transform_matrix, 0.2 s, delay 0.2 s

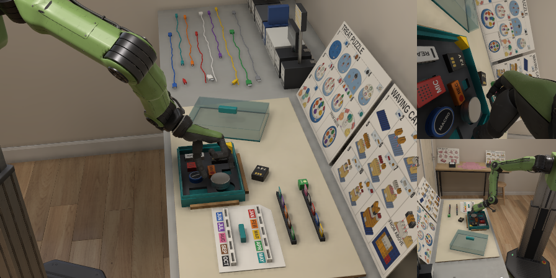R 151 -617 891, -42 -42 -81, 65 -76 6, 43, tips 15 7 124, 15 86 126, 6 44 74, -10 40 66. Base. Camera -983 -1017 1789, 78 29 -55, 32 -95 -5
matrix: 0.638 0.649 -0.416 0.151 0.500 -0.759 -0.417 -0.617 -0.586 0.058 -0.808 0.891; gripper: 0.043; thumb: 0.015 0.007 0.124; index: 0.015 0.086 0.126; middle: 0.006 0.044 0.074; ring: -0.010 0.040 0.066
base: 0.000 0.000 0.000

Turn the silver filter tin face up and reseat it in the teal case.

matrix: 0.634 0.642 -0.430 0.154 0.508 -0.766 -0.395 -0.620 -0.583 0.032 -0.812 0.875; middle: 0.006 0.043 0.074; ring: -0.010 0.040 0.067
base: 0.000 0.000 0.001
